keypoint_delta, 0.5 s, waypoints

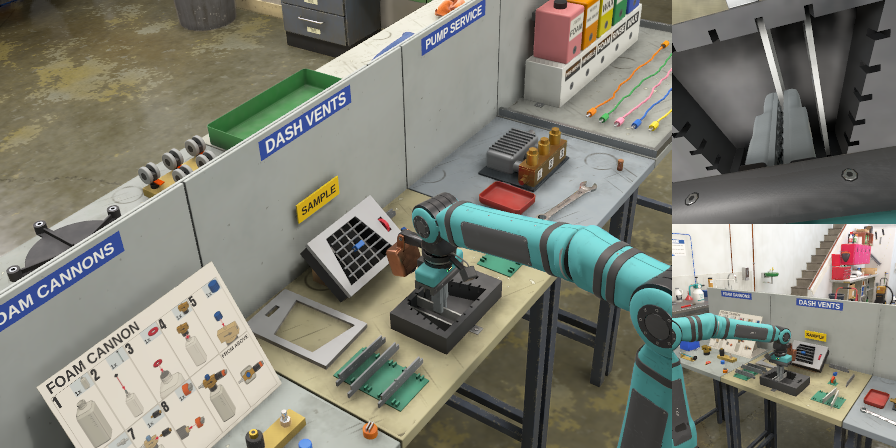R 123 1193 1371, 0 100 0, -63 0 -78, 2. Camera 1234, -5 58 82, 100 8 0

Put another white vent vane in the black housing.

R500509500498500497503500504
